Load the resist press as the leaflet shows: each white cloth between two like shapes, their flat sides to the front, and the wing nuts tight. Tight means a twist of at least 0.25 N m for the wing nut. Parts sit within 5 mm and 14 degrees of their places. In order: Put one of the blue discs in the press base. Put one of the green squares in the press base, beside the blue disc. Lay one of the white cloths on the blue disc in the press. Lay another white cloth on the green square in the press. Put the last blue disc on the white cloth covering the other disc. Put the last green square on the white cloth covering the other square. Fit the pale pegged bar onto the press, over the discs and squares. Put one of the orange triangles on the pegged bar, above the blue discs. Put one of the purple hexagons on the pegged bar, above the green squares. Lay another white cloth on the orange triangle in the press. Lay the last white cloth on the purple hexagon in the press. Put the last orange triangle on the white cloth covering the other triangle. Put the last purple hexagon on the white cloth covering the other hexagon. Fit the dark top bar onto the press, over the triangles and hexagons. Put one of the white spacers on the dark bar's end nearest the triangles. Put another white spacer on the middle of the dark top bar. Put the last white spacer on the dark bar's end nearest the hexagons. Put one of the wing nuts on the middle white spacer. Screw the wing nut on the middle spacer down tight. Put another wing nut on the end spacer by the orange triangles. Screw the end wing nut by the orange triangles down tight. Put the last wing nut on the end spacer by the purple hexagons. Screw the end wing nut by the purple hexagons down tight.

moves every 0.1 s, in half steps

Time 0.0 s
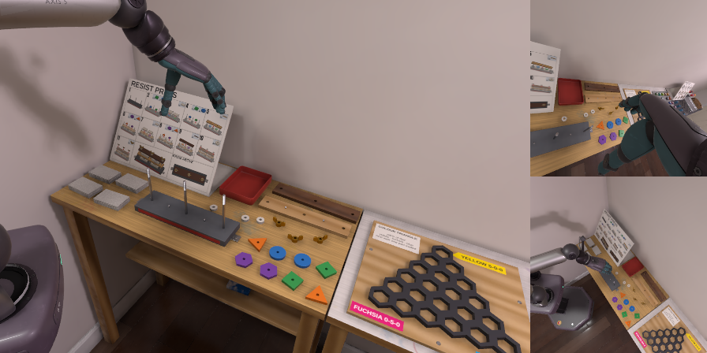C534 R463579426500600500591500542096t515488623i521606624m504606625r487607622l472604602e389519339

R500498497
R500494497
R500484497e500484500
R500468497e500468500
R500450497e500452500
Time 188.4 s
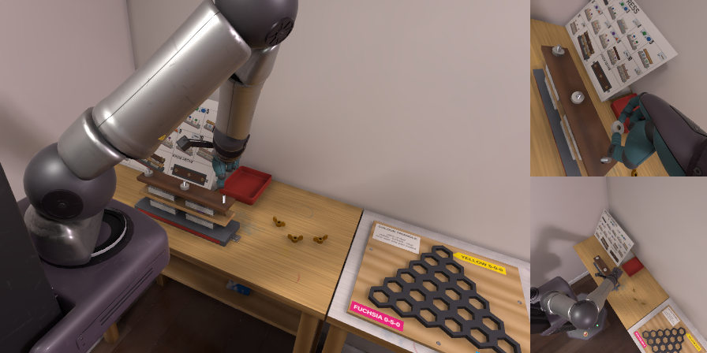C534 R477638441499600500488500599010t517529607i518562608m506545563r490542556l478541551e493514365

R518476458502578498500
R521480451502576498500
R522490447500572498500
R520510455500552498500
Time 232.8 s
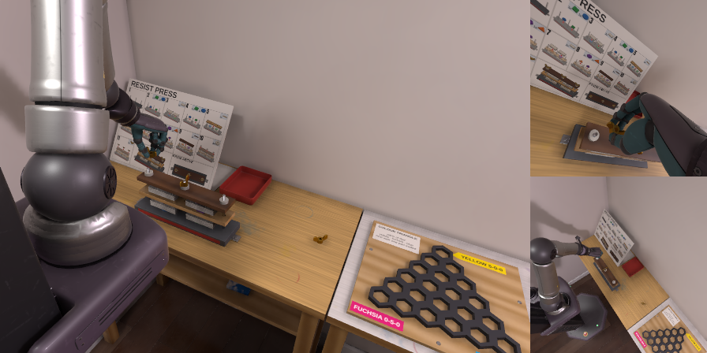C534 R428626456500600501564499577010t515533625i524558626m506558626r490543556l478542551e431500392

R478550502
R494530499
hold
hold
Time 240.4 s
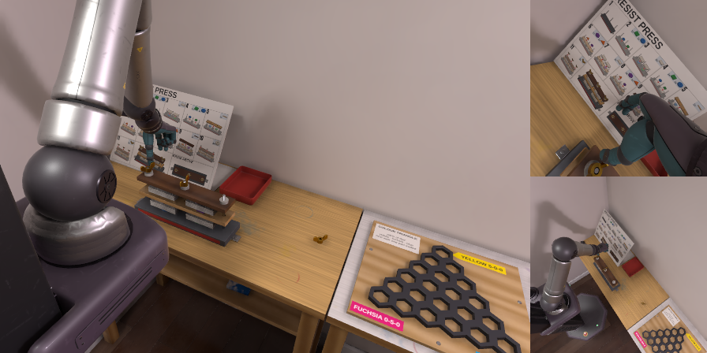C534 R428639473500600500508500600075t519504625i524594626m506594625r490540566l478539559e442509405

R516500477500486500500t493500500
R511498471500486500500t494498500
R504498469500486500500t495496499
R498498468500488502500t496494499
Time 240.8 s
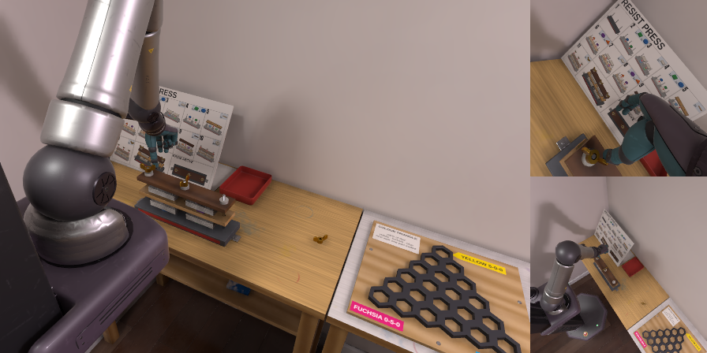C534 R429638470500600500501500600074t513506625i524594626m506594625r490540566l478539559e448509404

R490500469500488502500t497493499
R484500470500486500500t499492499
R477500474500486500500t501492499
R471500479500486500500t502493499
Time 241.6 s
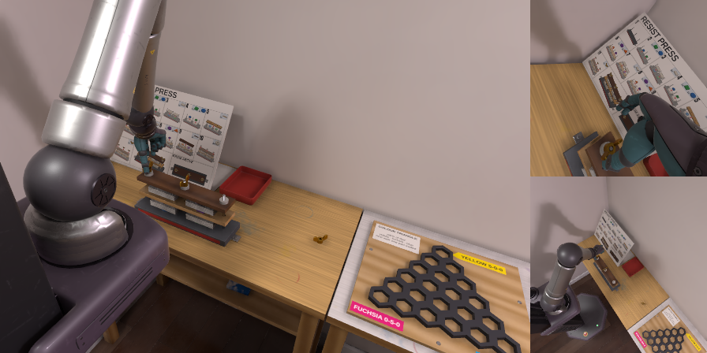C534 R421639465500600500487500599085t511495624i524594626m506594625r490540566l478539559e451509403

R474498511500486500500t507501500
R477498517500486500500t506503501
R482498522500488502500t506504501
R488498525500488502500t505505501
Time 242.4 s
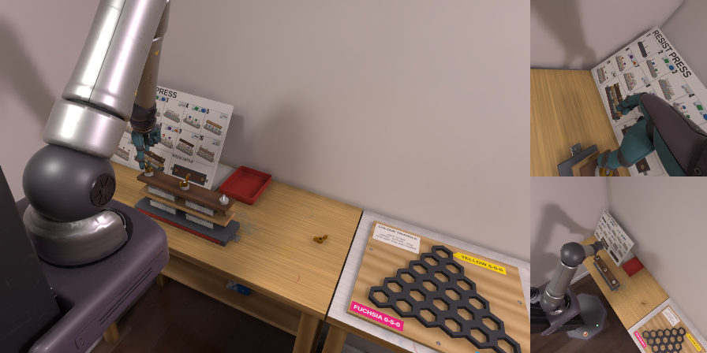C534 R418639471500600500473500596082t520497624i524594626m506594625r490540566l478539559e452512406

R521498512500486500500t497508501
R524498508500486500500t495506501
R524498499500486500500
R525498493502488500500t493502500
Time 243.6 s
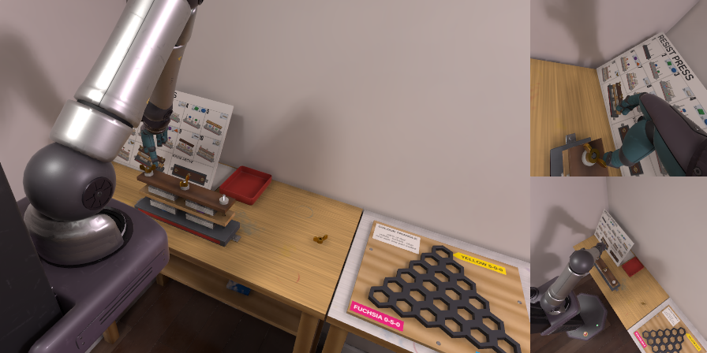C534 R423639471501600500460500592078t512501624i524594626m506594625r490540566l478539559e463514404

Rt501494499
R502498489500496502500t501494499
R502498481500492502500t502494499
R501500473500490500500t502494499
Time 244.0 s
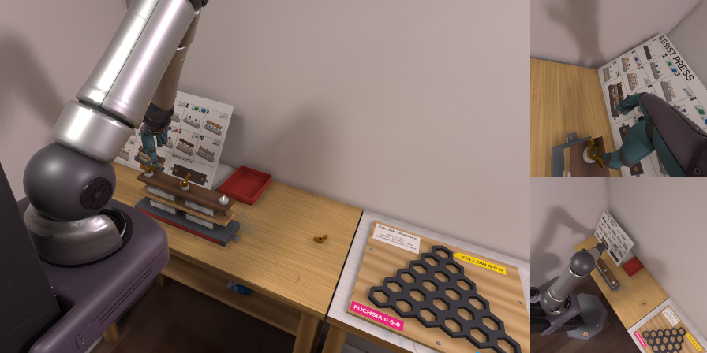C534 R424639469500600500458500591080t513500624i524594626m506594625r490540566l478539559e465515403

R498500468500488500500
R492500467500488500500t502495500
R484498469500486500500
R479498474500486500500t503497500
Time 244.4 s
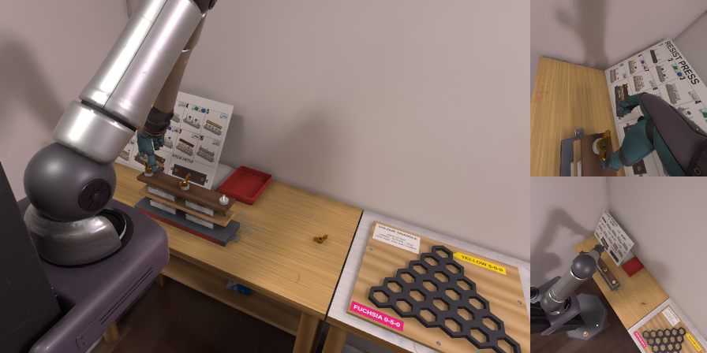C534 R422639465500600500451500587083t513496624i524594626m506594625r490540566l478539559e468515401

R473498479500486500500t504499500
R470498483500488500500t504500500
R469500488500488500500t504501500
R468500494500488500500t504502500
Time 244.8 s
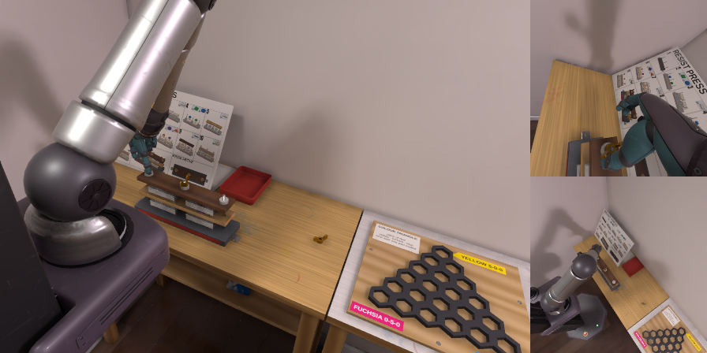C534 R418639463500600500445500584084t513495624i524594626m506594625r490540566l478539559e468515402

R470500502500488500500t505502500
R473498509500488500500t505503501
R476498515500488500500t504504501
R481498518500488502500t503505501
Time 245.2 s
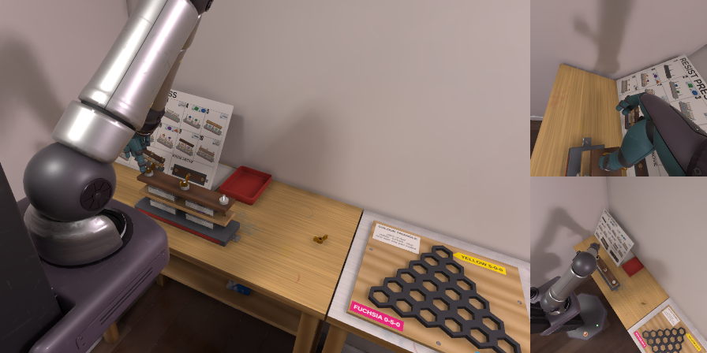C534 R414639464500600500439500579085t517495624i524594626m506594625r490540566l478539559e467516404

R488498521500488502500t502506501
R494498522500488500500t501507501
R502498522502488500500t499508501
R508498521502486500500t498508501
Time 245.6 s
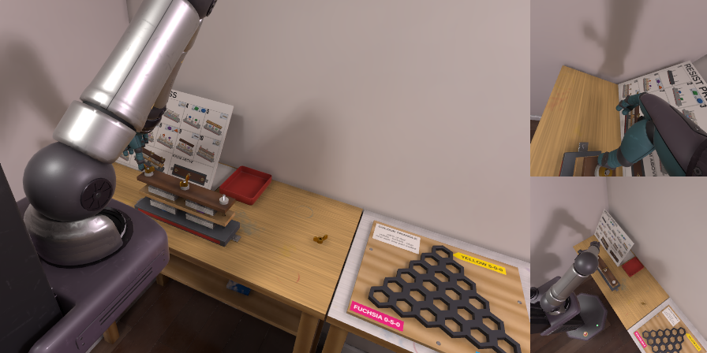C534 R412639467500600500434500575081t520498624i524594626m506594625r490540566l478539559e467518406

R514498518502486500500t496507501
R521498514500486500500
R524498508500488500500t494503500
R527500501500486500500t493501500
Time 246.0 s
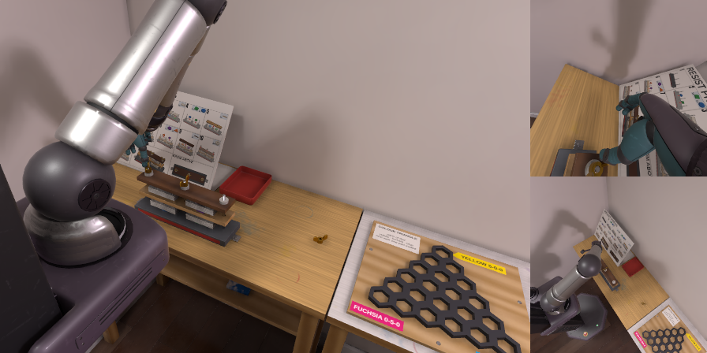C534 R415639470500600500429500570075t519504625i524594626m506594625r490540566l478539559e470520406

R528498497502486500500
R526498489500486500500t493497499
R525498481500486500500t494495499
R521500473500486500500t495494499
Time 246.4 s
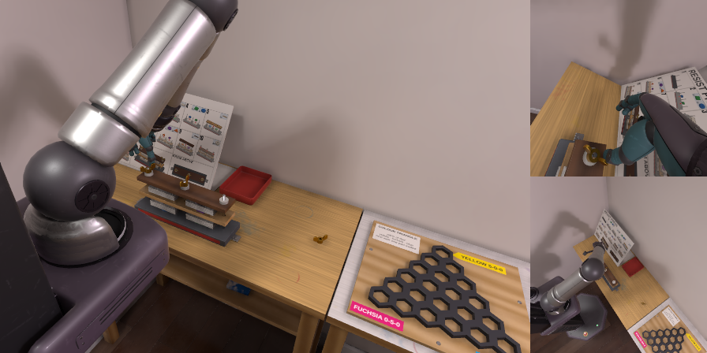C534 R418639468500600500424500565074t513505625i524594626m506594625r490540566l478539559e475522404

R514500469500486500500t497493499
R510500466500488500500t499492499
R501500465500488502500t501492499
R495500466500488502500t503493499
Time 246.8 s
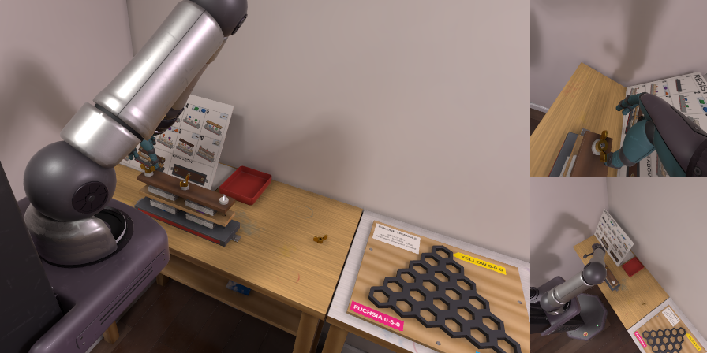C534 R419639464500600500419500559079t510500624i524594626m506594625r490540566l478539559e479523402

R489500465500486500500t504494499
R482500469500486500500t506496499
R477498474500488500500t506497500
R472498481500488500500t506499500
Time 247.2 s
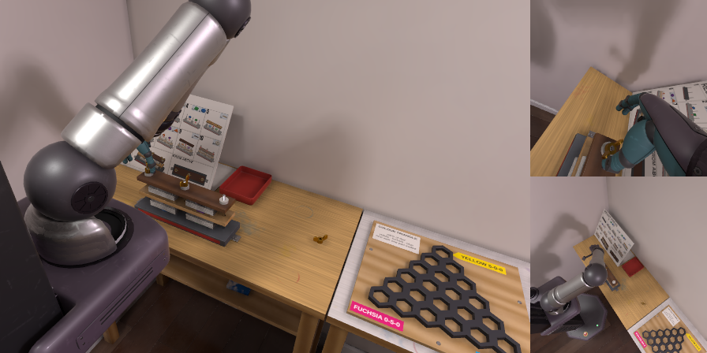C534 R416639460500600500415500553085t512495623i524594626m506594625r490540566l478539559e481523401

R471498487500488500500t506501501
R470498494500488500500t506503501
R471500499500488500500t505504501
R473500505500488500500t504505501
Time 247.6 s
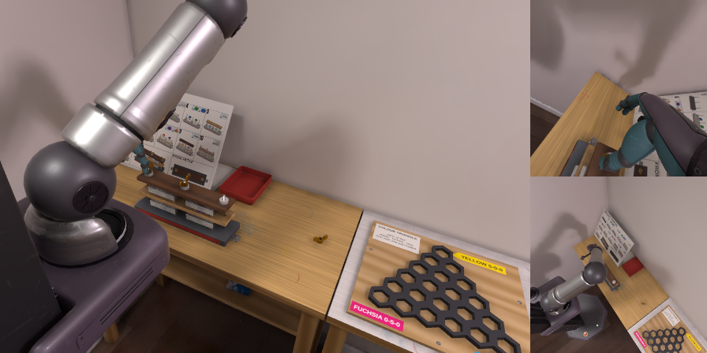C534 R412639459500600500412500547085t517494624i524594626m506594625r490540566l478539559e479524403

R476500511500488500500t503506501
R484498513500490500500t501507501
R490498510t500508501
R496484503t498508501
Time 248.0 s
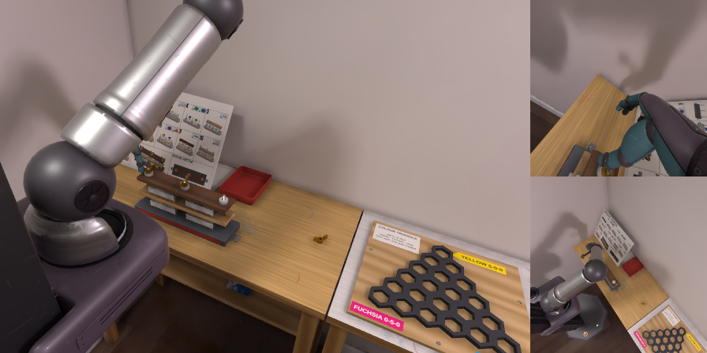C534 R409639460500600500409500542082t519498624i524594626m506594625r490540566l478539559e477525406

R501462494t497507501
R524456477t496505501
R553466459t495504500
R581482446t497500500
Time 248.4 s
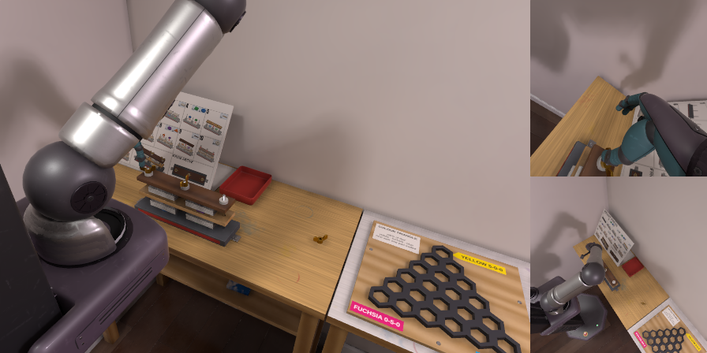C534 R413634457500600500409500542075t515504625i524594626m506594625r490540566l478539559e479521401

R596490439t499497500e562490421
R596494439t500496500e558492420
R587494442e549494425
R563496455e534496444
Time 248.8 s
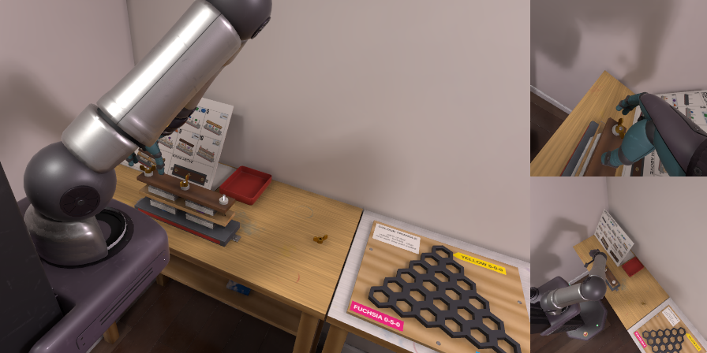C534 R428633448500600500409500542079t515500625i524594626m506594625r490540566l478539559e488520388

R536498475e520498468
R514500487500500500500e508500486
Re502500498
hold
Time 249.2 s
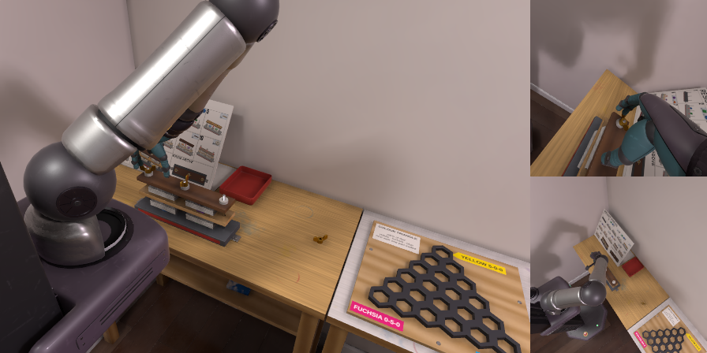C534 R431633446500600500409500542079t515500625i524594626m506594625r490540566l478539559e491520384

hold
R505504505500484500500
R511510512500470500500
R513526514500466500500
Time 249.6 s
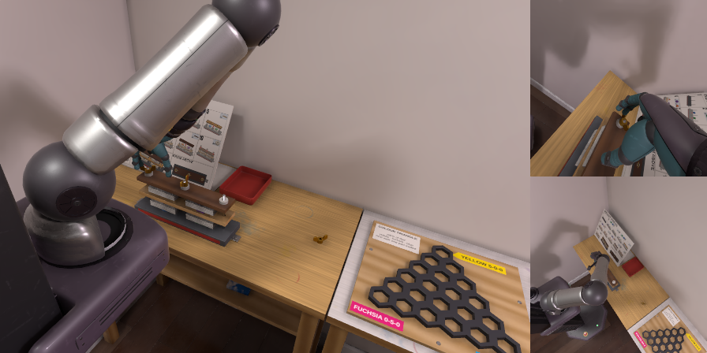C534 R431633447500600500407500536079t515500625i524594626m506594625r490540566l478539559e492521385

R509538513500472500500
R499534515
R491520518500494500500
R487508515500514500500
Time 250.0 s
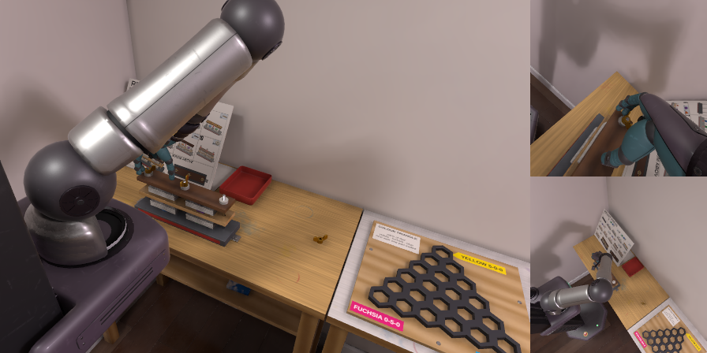C534 R432639450500600500403500525079t515500625i524594626m507593625r490540566l478539559e494528390

R487502507500536500500
R483500495500562500500
R479498488500580500500
R475498487502592500500
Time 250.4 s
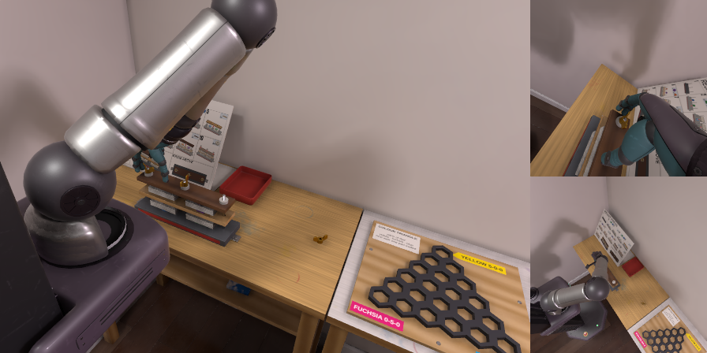C534 R429639449500600499416500554079t515500625i524594626m507593625r490540566l478539559e491523390

R473498489502596500500m498502500
R472498493502598500500
R473498495500598498500m498503500e397448536
R475498499500600498500e386456544
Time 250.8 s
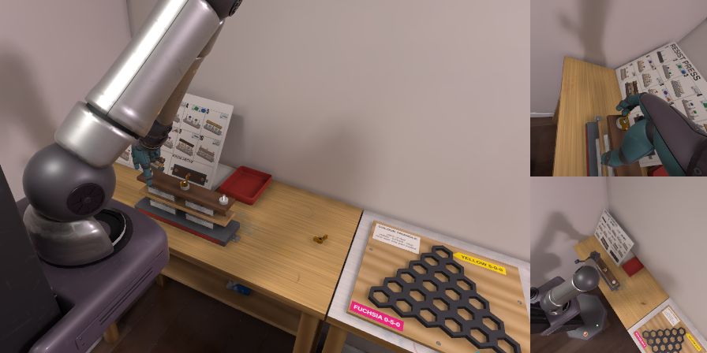C534 R424639448499600500455500589079t515500625i524594626m507593626r490540566l478539559e478514393

R476498503500600498500e383468547
R479500506502600498500m498503500
R480500510502600498500m497503499
R482498514502600498500
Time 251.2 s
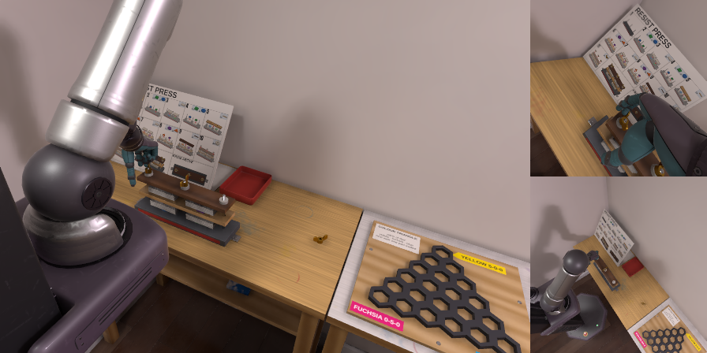C534 R420639449499600500501500600079t515500625i524594626m507594625r490540566l478539559e461510400

R483498516500600498500
R485498519500600498500e428522551
R487500519500600498500e443532552
R492500520500600498500m496504500
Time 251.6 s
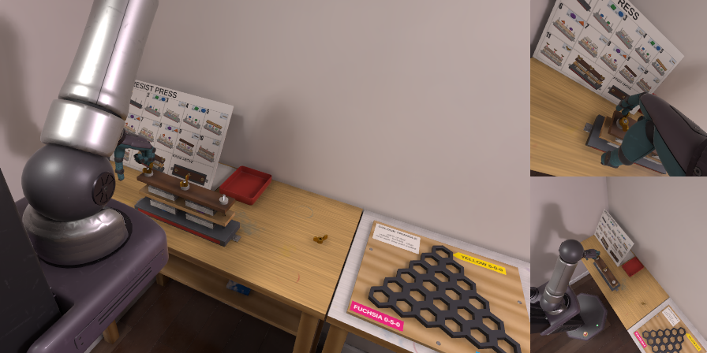C534 R416639453499600501552500585079t515500625i524594626m507593625r490540566l478539559e448513408

R496500519498596498500
R498500513498570498500
hold
Rm495504500
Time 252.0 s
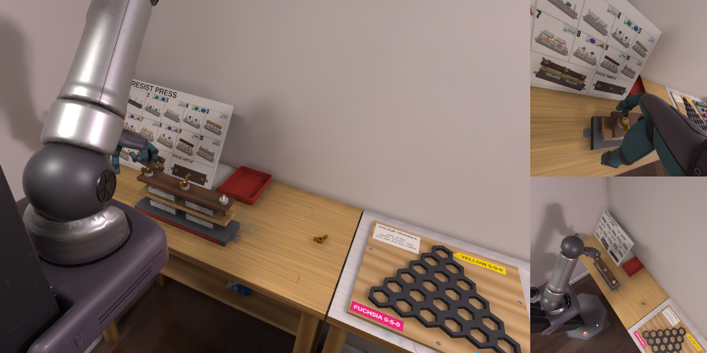C534 R415639457500600500582500557079t515500625i524594626m508594625r490540566l478539559e443517414

R507500493500508500500
hold
Rm494503500
Rm494502500
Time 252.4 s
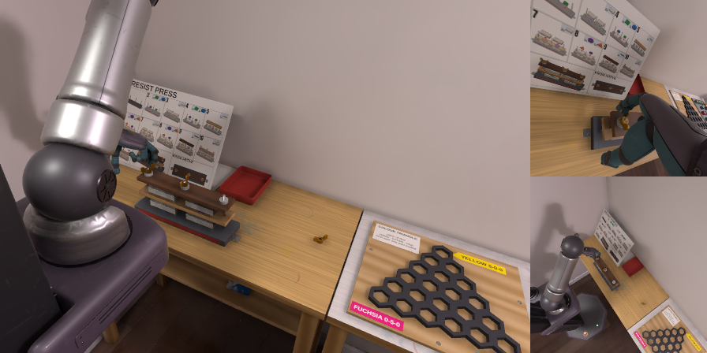C534 R415639456500600500583500556080t515500625i524594626m508596625r490540566l478539559e443518414

R508500498500518500500
R507500507500544500500m493501500
R509500515500570500500
R510500520498586500500
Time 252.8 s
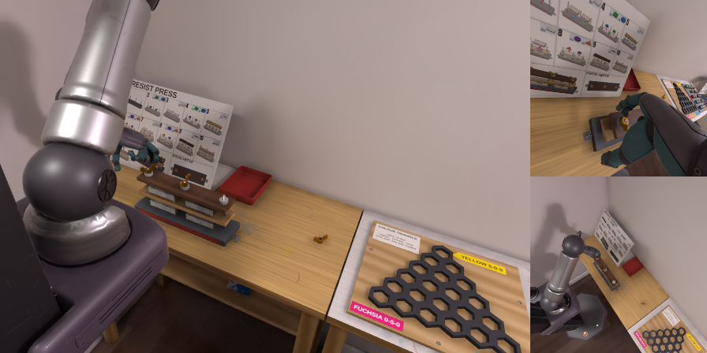C534 R415639459500600501593500536079t515500625i524594626m507594626r490540566l478539559e442520416

R511500514498578500500m493502499
R509502506498554500500
hold
hold
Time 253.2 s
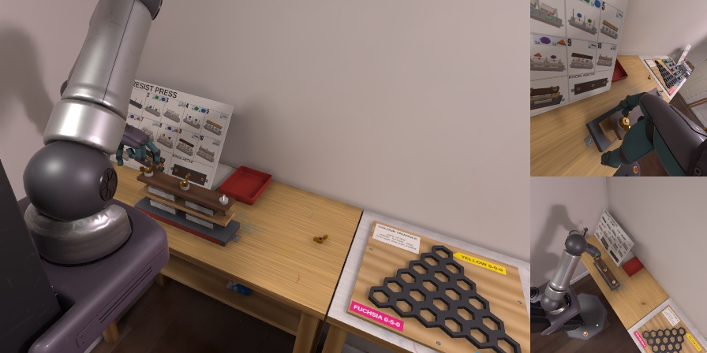C534 R416639461500600501600500510079t515500625i524594626m507593625r490540566l478539559e440524420

hold
Rm492503500
Rt500504500i500496500m496495500
R498500498t500510500i500489500m498488500
R489500506m499488500
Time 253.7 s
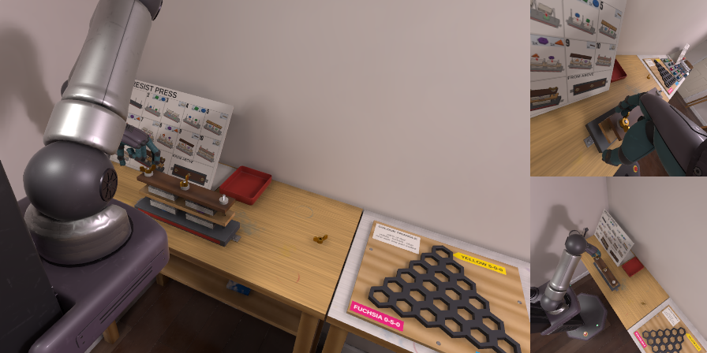C534 R416639462500600500600500509066t515507625i524587626m508588625r490540566l478539559e440524420

R483492509t500509500i500490500m498488500
R485482509t500509500i500489500m499488500
R493462507t500508500i500489500m500488500
R506446501t500509500i500489500m500490500
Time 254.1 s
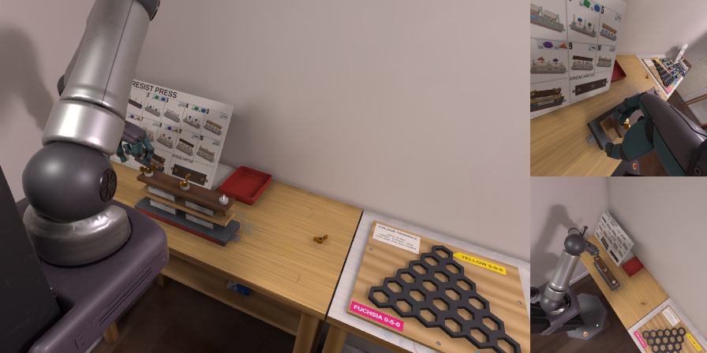C534 R414636463500600500600500508044t515516625i524575626m507574626r490540566l478539559e439525420

R537438491500494500500t500510500
R570442480500484500500t500503499i500496499m500497499
R606462471500472500500t501513497i499492498m500492498r500500498l501501498
R628486467500462500500t500505499i500498499m500498499r499500500l501500500
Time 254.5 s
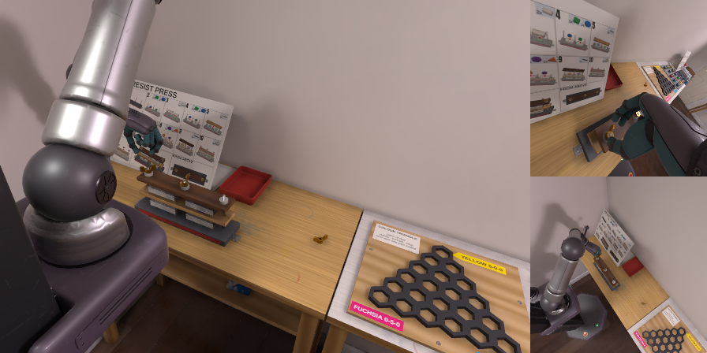C534 R425627460500600500599500517021t515528623i523564624m506564624r490540565l479539558e445516412

R641504462500456500500t501510498i499496499m500497499r500500499l500500499
R645512462500450500500t500496501i500504501m500504501r500500501l500500501
R645512460502446500500r500500501l500500501
R645512458502440500500
